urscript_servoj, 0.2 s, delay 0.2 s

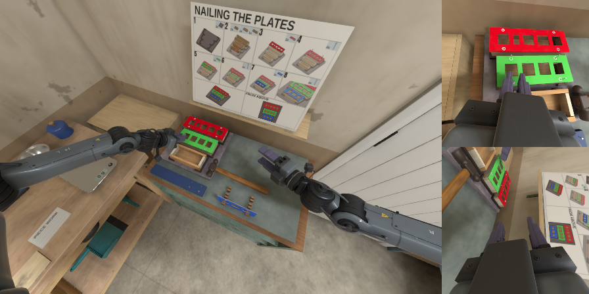R joints 91 62 -125 126 18 -19 -14, 520 -108 231, 70 67 -26, 19 18 96, 50. L joints 85 58 -108 97 -22 -10 93, 637 263 118, 63 -34 -69, -47 -88 0, 14. Torso joints 390. Base. Head 8 58. Camera 228 9 729, 53 7 -85, 14 -99 0
servoj([1.5926, 1.0829, -2.1765, 2.1955, 0.3188, -0.3282, -0.2530]) # right
rq_move(119) # right
servoj([1.4770, 1.0130, -1.8768, 1.6845, -0.3851, -0.1816, 1.6227]) # left
rq_move(217) # left
set_torso([0.390])
set_base([0.000, 0.000, 0.0000])
set_head([0.1395, 1.0111])

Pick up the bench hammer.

servoj([1.5890, 1.0813, -2.1775, 2.1934, 0.3226, -0.3276, -0.2557]) # right
servoj([1.5832, 0.9581, -1.8836, 1.6872, -0.5857, -0.0918, 1.5550]) # left
rq_move(135) # left
set_torso([0.391])
set_base([0.000, 0.000, -0.0002])
